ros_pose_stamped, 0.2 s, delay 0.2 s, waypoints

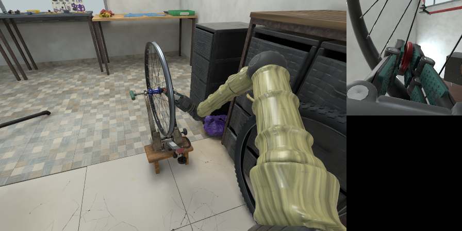R 816 -461 616, 44 65 62, -7 72 -69, 12. Base. Head -33 36. Camera 125 -49 1040, 68 -44 -59, -54 -84 0
pose: {position: {x: 0.8156, y: -0.4613, z: 0.6159}, orientation: {x: -0.373, y: 0.223, z: -0.054, w: 0.899}}
gripper: {position: 0.0122}
base: {forward: 0.0000, left: 0.0000, turn_left: 0.000}
head: {pan: -0.574, tilt: 0.626}

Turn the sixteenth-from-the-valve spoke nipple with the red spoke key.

pose: {position: {x: 0.8122, y: -0.4592, z: 0.6179}, orientation: {x: -0.373, y: 0.222, z: -0.055, w: 0.899}}
gripper: {position: 0.0064}
base: {forward: -0.0001, left: 0.0000, turn_left: -0.001}
head: {pan: -0.572, tilt: 0.627}
